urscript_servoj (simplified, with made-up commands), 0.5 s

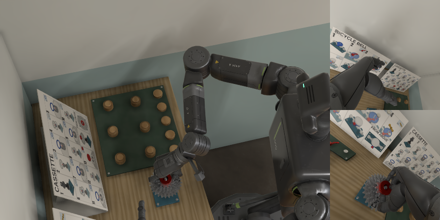R joints 85 25 -97 114 45 -77 82, 432 -17 124, 0 0 -100, 97 25 -1, 28, tips 16 17 107, 16 77 108, 6 43 74, -9 40 64, -21 39 58. L joints 54 36 -6 103 61 -90 95, 553 218 416, 34 -88 -34, -80 -46 39, 96, tips 15 12 123, 21 -106 124, 4 -106 125, -13 -107 122, -28 -104 102. Torso joints 367. Base. Camera 468 662 1703, -2 -52 -85, -100 2 1
right: servoj([1.4752, 0.4323, -1.6966, 1.9973, 0.7784, -1.3443, 1.4298])
right: rq_move(181)
right: set_thumb([0.016, 0.017, 0.107])
right: set_index([0.016, 0.077, 0.108])
right: set_middle([0.006, 0.043, 0.074])
right: set_ring([-0.009, 0.040, 0.064])
right: set_little([-0.021, 0.039, 0.058])
left: servoj([0.9480, 0.6276, -0.0963, 1.8045, 1.0596, -1.5639, 1.6604])
left: rq_move(0)
left: set_thumb([0.015, 0.012, 0.123])
left: set_index([0.021, -0.106, 0.124])
left: set_middle([0.004, -0.106, 0.125])
left: set_ring([-0.013, -0.107, 0.122])
left: set_little([-0.028, -0.104, 0.102])
set_torso([0.367])
set_base([0.000, 0.000, 0.0000])

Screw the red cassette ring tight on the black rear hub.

right: servoj([1.5792, 0.5608, -1.8007, 1.8512, 1.3484, -0.7292, 0.2504])
right: set_thumb([0.015, 0.017, 0.107])
right: set_index([0.017, 0.076, 0.107])
right: set_middle([0.006, 0.043, 0.073])
right: set_ring([-0.010, 0.040, 0.066])
right: set_little([-0.021, 0.039, 0.060])
left: servoj([0.9435, 0.6286, -0.0944, 1.8041, 1.0604, -1.5611, 1.6579])
set_torso([0.368])
set_base([0.000, 0.000, 0.0002])
